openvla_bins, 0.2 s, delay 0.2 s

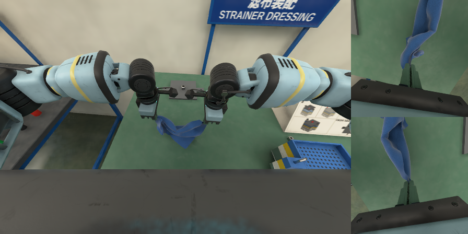R 128 16 486, 1 53 85, 9 -85 53, 2. L -89 -1 498, 1 53 85, -9 85 -52, 2. Base. Head 0 54. Camera 568, 0 -58 -81

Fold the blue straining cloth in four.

129 126 145 126 127 129 7 129 125 145 126 128 128 6 128 128 128 128 128
